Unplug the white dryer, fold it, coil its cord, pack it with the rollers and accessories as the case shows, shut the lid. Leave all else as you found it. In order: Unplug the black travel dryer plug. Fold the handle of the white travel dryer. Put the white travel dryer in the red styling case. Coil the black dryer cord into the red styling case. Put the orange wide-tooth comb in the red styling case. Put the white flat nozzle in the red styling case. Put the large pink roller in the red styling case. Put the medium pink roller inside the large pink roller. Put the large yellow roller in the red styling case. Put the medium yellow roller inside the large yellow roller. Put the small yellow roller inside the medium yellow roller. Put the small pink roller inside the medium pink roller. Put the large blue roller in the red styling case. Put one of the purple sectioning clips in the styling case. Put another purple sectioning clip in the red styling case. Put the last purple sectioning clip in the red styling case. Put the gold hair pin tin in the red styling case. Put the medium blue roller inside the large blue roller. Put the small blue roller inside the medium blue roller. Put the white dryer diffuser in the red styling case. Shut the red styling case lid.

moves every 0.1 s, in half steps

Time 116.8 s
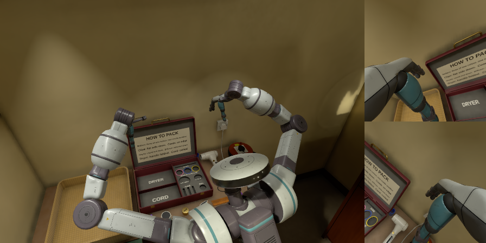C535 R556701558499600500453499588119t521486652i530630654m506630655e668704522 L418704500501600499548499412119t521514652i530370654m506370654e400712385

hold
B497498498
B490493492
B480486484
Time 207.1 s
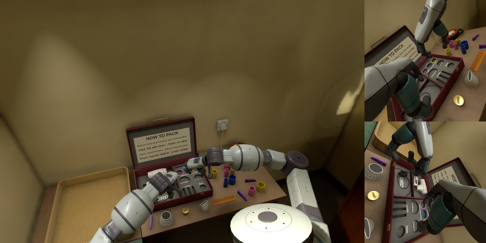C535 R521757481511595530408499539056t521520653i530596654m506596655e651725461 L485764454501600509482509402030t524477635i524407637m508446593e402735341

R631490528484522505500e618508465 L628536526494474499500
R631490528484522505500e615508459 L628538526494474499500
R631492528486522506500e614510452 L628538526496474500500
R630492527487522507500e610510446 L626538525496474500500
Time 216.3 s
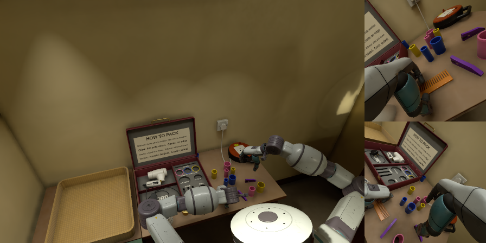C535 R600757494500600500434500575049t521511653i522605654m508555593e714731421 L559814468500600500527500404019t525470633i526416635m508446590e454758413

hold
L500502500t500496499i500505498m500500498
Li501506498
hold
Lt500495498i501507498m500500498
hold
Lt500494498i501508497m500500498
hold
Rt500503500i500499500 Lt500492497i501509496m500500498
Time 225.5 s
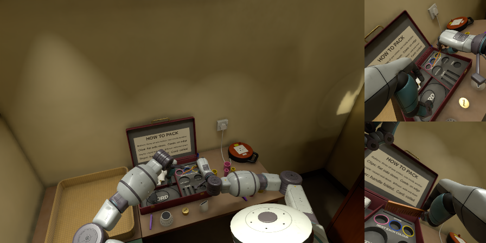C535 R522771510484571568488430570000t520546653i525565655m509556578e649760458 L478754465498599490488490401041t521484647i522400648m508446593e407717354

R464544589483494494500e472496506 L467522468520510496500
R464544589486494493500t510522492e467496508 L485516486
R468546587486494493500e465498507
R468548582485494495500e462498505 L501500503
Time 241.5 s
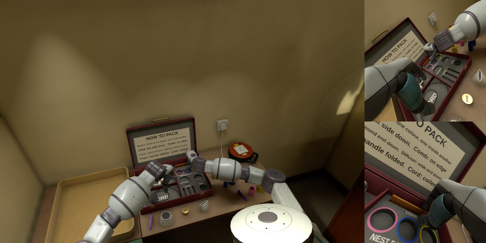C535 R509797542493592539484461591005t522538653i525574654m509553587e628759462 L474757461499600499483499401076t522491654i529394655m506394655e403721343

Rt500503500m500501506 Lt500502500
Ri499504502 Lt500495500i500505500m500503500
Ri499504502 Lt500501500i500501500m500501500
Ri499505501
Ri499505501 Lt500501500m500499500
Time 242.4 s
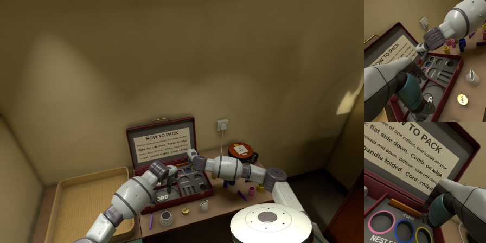C535 R510788539493592538483461591006t522540653i523579656m509554593e630756462 L482761461499600499469499405074t522490654i529395655m506395655e404723348

R547406447494492499500i500497499e556452504 L613550507501556498500
R570414441490488497500e584456497 L619558508500558500500
R590428440487484496500i500499500e604460489 L619562508500558500500
R602440439485480495500e610464481 L610562508501554498500
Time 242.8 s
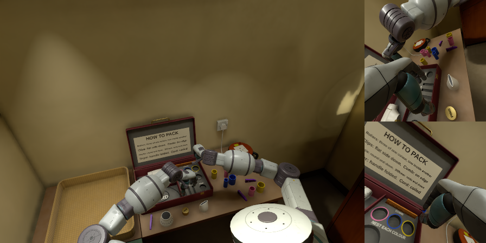C535 R524770526492594533475466591005t522540653i524576655m509554593e647746461 L507773462499600500432499426074t522490654i529395655m506395655e410727364

R608448440483478494500e619468472 L586560507501544498500
R611454439481478493500e615470466 L561554504501530498500
R615462441481478493500e617472458 L533534501499516497500
R616468442481476493500e614474452 L511512501
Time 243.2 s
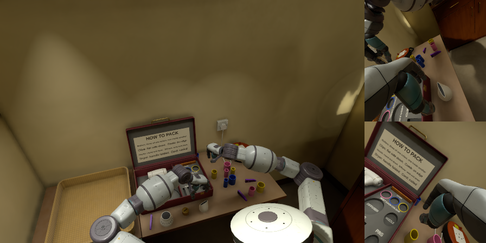C535 R544761514492597522462476589005t522540653i524576655m509554593e672740454 L521783463499600500417500444074t522490654i529395655m506395655e415732374

R618472443482476491500e610476446
R618476443480476490500e606478439 L500500500500500500500
R616484446481476488500 L500500500
R610494450483478489500
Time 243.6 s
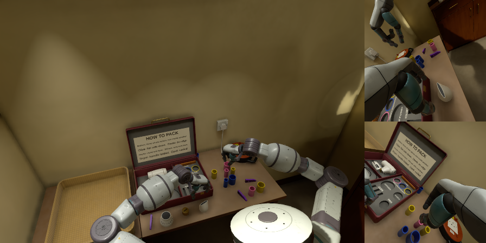C535 R571755499496600508444491582005t522540653i524576655m509554593e694736441 L521784463500600500416500445074t522490654i529395655m506395655e415732375

R591506461487482491500
R568514471490486493500
R539514484491492496500
R514508494495496497500
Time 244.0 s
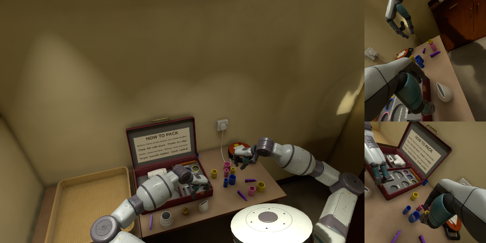C535 R586757491500600501435499576005t522540653i524576655m509554593e705736431 L521784463500600500417500445074t522490654i529395655m506395655e415733375

hold
hold
hold
Rt499497501i500504501m500500502
Rt499484503i499519503m499501517
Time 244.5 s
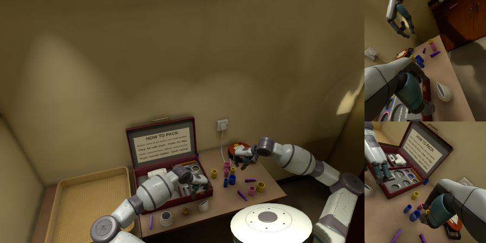C535 R587758491501600500435500576005t522540653i524577655m509554593e705736431 L521784463500600500417500445074t522490654i529395655m506395655e415732375

R500500500t499465503i502536502m497522546
Rt501457500i504545498m497560557
Rt501461496i506536496m498571543
Ri505520496m500548517
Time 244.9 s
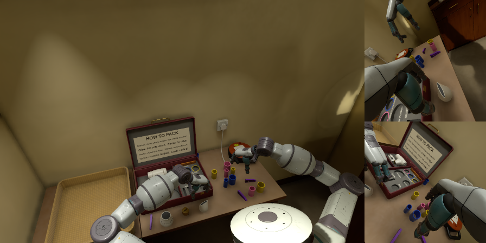C535 R586758491501600500435500576079t521503656i526617657m505588648e705736431 L521784463500600500417500445074t522490654i529395655m506395655e415732375

Rm501525501
Rm500511499
Rm500508500
Rt500499500
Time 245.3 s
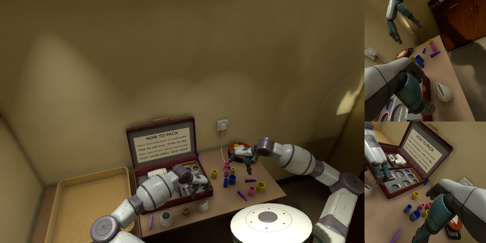C535 R587758491501600500435500576119t522487652i530630654m506630654e705736431 L521784463500600500417500445074t522490654i529395655m506395655e415732375

hold
L505506494
L519524476
L528546462
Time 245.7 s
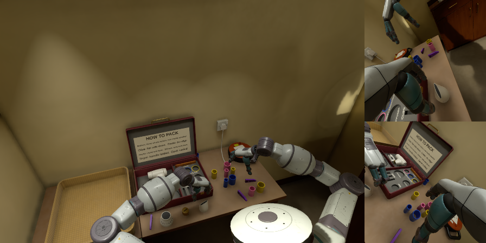C535 R587758491501600500435500576119t522486652i530630654m506630655e705736431 L524787459500600500417500445074t522490654i529395655m506395655e415733374

L527570464
L520580474e499530497
L512572486e502524501
L504548496
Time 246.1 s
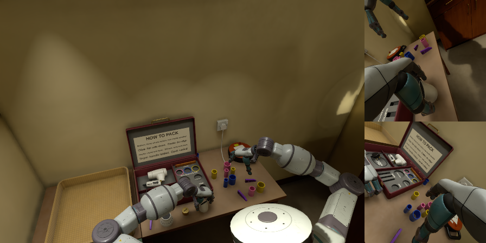C535 R586758491501600500435500576119t522486652i530630654m506630655e705736431 L527802455500600500417500445074t522490654i529395655m506395655e414739374

L501524498
hold
hold
hold
Li501502500m500503500
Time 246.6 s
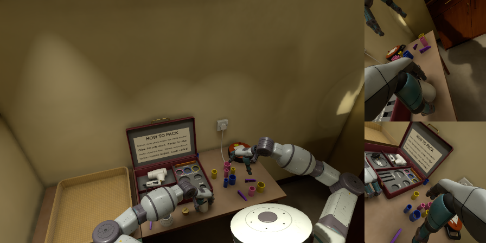C535 R587758491501600500435500576119t522486652i530630654m506630655e705736431 L527804455500600500417500445074t522490654i529395655m506395655e414741374

Lt500498500i501504500m500505500
Lm500505500
Li500505500m500505500
Lt500498500i500505500m500505500
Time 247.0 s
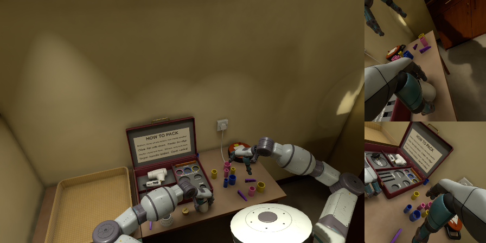C535 R587758491501600500435500576119t522486652i530630654m506630655e705736431 L527804455500600500417500445067t522488654i530400655m506401655e414741374

Lt500498500i500505500m500506500
Li500505500m500506500
Lt500497500i500505500m500506500
Li500506500m500506500
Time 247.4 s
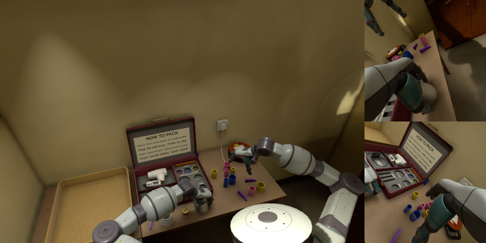C535 R587758491501600500435500576119t522486652i530630654m506630655e705736431 L527804455500600500417500445058t522486654i530406655m506408655e414741374

Lt500496500i500506500m500506500
Lt500495500i500506500m500506500
Lt500500499i500506500m500501500
Li500506499
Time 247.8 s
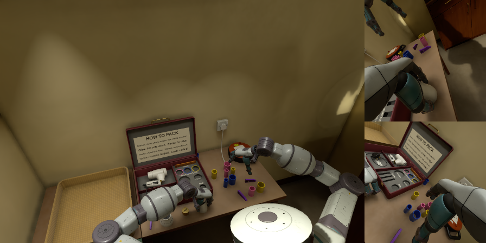C535 R587758491501600500435500576119t522486652i530630654m506630655e705736431 L527804455500600500417500445052t522485654i530413655m506412655e414741374

Lt499496499i500502499m500502499
Lt500490499i500503499m500504499
Lt501485499i500505499m500505499
L500492500
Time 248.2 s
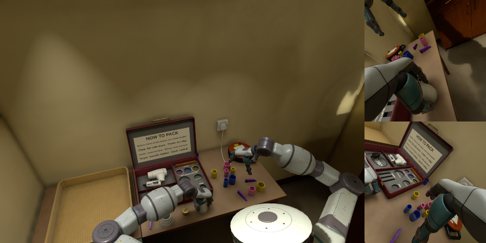C535 R587758491501600500435500576119t522486652i530630654m506630655e705736431 L527804455500600500417500445050t522483653i530413655m506412655e414741374

L500466500t501487499i499508498m500506498
L499436506500498500500
L500406518502492501500e501454507
L497396537500482500500i500507499e509444518
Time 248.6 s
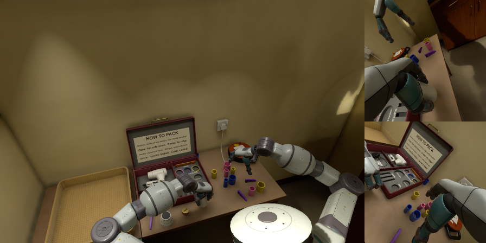C535 R586758491501600500435500576119t522486652i530630654m506630655e705736431 L527789457500600501419500441049t522483653i530414654m505413655e414736374

L495402569500466500500e516446530
L490424596500452500500e529456548
L488460613500442500500e538470559
L488492622500438500500e542480564
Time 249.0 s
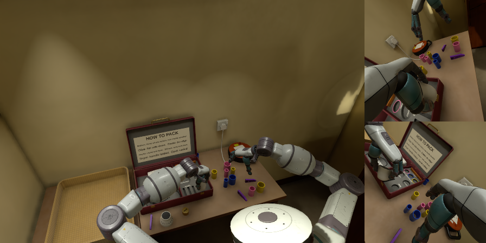C535 R587758491501600500435500576119t522486652i530630654m506630655e705736431 L526776475500600499441500420049t522483653i530414655m505413655e420726383

L489520624502438501500e548494569
L488536622502438501500e555502572
L489552615502442501500e558514572
L489560602504450502500e555522564
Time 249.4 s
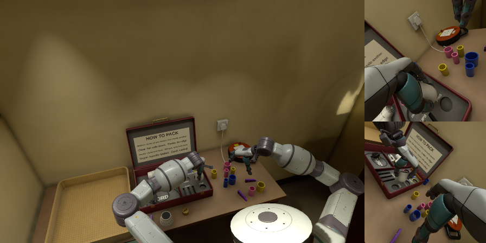C535 R587758491501600500435500576119t522486652i530630654m506630655e705736431 L524783503501600498486498401049t522483653i530414655m505413655e432726398

L492562574504462502500e545528549
L495550547504476502500e529522530
L496528521504488502500
hold
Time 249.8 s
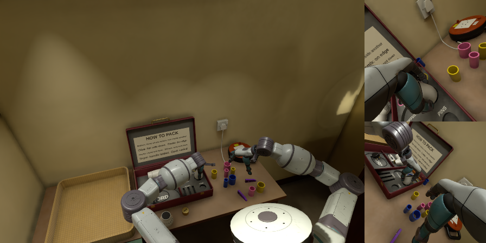C535 R586758491501600500435500576119t522486652i530630654m506630655e705736431 L523791512500600499502499400049t522483653i530414655m505413655e439730405

hold
hold
hold
hold
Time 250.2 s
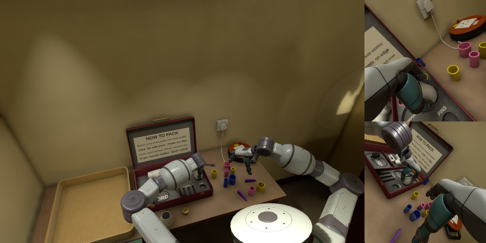C535 R587758491501600500435500576119t522486652i530630654m506630655e705736431 L523792512500600500501500400049t522483653i530414655m505413655e439730405

L500502500
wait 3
L502502501
L501506503501500503500
L499508506500500504500
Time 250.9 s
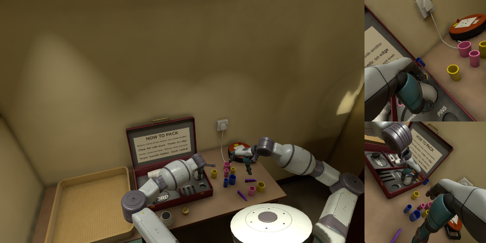C535 R587758491501600500435500576119t522486652i530630654m506630655e705736431 L523793512499600500501500400049t522483653i530414655m505413655e439731406

L499508506500500504500
L501508507500500504500
L500510504
L499512502501500503500
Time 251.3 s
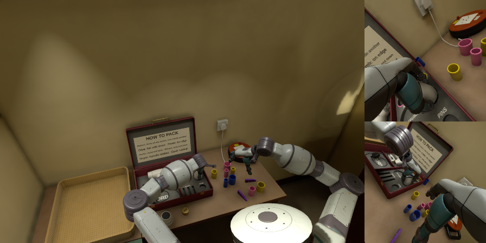C535 R587758491501600500435500576119t522486652i530630654m506630655e705736431 L523795513496600500501500400049t522483653i530414655m505413655e441731407

L500512500
L501510498
L500510500
L500512500
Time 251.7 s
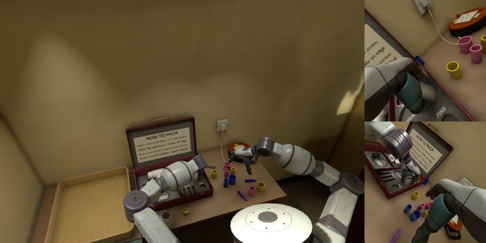C535 R587758491501600500435500576119t522486652i530630654m506630655e705736431 L523797513496600500501500400049t522483653i530414655m505413655e441732407

L500512500
L500512500
L500510500
L500506500
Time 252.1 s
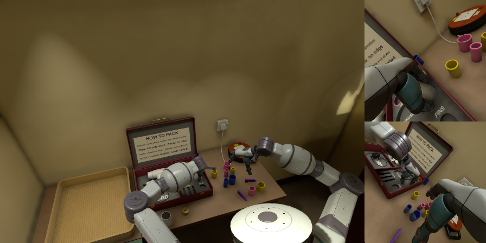C535 R586758491501600500435500576119t522486652i530630654m506630655e705736431 L523799513496600501501501400049t522483653i530414655m505413655e441734407

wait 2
Lt500492500i500505499m501504499
Lt500498500i500501500m500501500
Lt500501500i500499500m500499500
hold
